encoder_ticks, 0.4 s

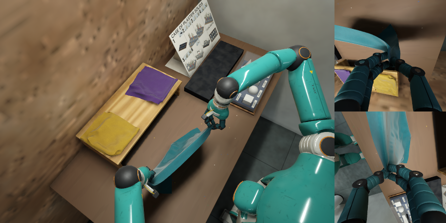R joints 107 76 -77 118 -69 84 -98, 394 -183 277, 4 10 -99, 96 -29 1, 0, tips 0 -11 144, 12 2 144, -12 1 145. L joints 126 64 -110 96 -53 64 126, 494 154 276, 6 -23 -97, 14 97 -22, 0, tips 0 8 146, 12 -9 147, -12 -6 148. Torso joints 478. Base. Camera 285 267 1121, 31 -41 -86, -83 -55 -4
3260,2911,1175,3389,1261,3003,934,0,0,-11,144,12,2,144,-12,1,145,3487,2781,795,3139,1444,2780,3486,0,0,8,146,12,-9,147,-12,-6,148,478,0,0,2048

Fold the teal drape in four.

3313,2960,1227,3364,1337,3100,863,0,0,10,132,12,-12,137,-12,-16,136,3584,2785,801,3152,1494,2860,3550,0,0,-12,135,12,5,140,-12,13,139,478,0,0,2048
